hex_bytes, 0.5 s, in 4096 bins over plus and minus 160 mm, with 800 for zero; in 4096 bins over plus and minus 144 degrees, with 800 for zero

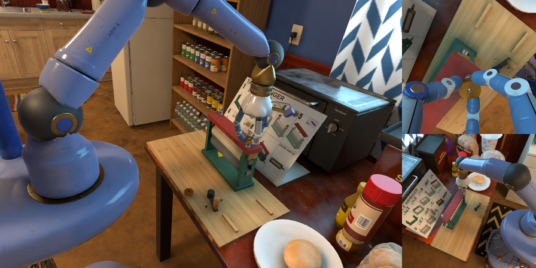R 186 388 645, 0 100 0, -84 0 -54, 22, tips 0 -18 145, 19 1 145, -13 15 146. Base. Camera 606, 5 51 86, 100 -9 0

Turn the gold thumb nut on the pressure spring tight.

7E884D6DB7FF800798CBF80078B82188C82A82D78886B829800800800
